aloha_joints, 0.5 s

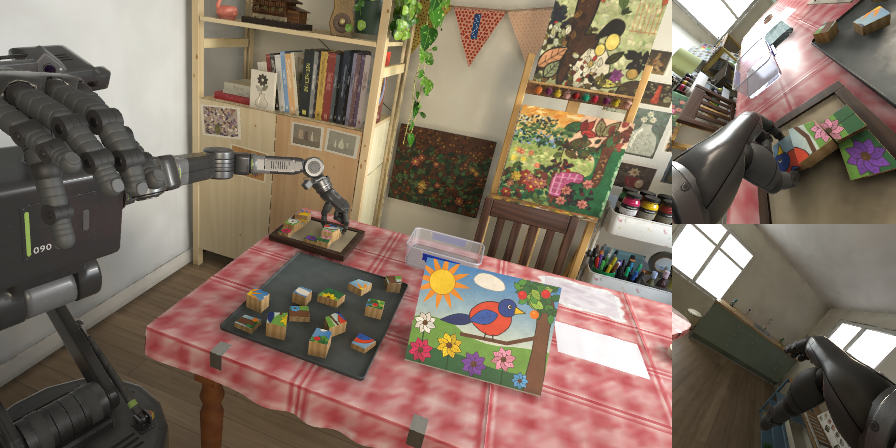R joints 139 26 -91 40 -90 49 -173, 749 -243 551, 63 8 -77, 76 15 63, 96, tips 15 -12 123, 21 106 124, 4 106 125, -13 107 122, -28 104 102. L joints 123 109 -106 62 101 -57 -33, 284 796 39, 1 0 -100, -94 -34 -1, 32, tips 15 -15 125, 16 -78 126, 7 -45 63, -10 -42 56, -22 -41 51. Torso joints 158. Base. Camera 1067 -408 702, -50 77 -41, 80 58 12
[2.148, 1.909, -1.854, 1.076, 1.762, -1.001, -0.570, 0.33, 0.015, -0.015, 0.125, 0.016, -0.078, 0.126, 0.007, -0.045, 0.063, -0.010, -0.042, 0.056, -0.022, -0.041, 0.051, 2.423, 0.452, -1.587, 0.705, -1.568, 0.863, -3.015, 1.00, 0.015, -0.012, 0.123, 0.021, 0.106, 0.124, 0.004, 0.106, 0.125, -0.013, 0.107, 0.122, -0.028, 0.104, 0.102, 0.158, 0.000, 0.000, 0.000]

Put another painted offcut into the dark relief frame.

[2.150, 1.908, -1.863, 1.074, 1.767, -0.994, -0.573, 0.34, 0.014, -0.013, 0.124, 0.015, -0.078, 0.125, 0.007, -0.044, 0.063, -0.010, -0.043, 0.056, -0.021, -0.041, 0.051, 2.422, 0.451, -1.587, 0.705, -1.568, 0.863, -3.015, 1.00, 0.015, -0.012, 0.123, 0.021, 0.106, 0.124, 0.004, 0.106, 0.125, -0.013, 0.107, 0.122, -0.028, 0.104, 0.102, 0.158, 0.000, 0.000, 0.000]
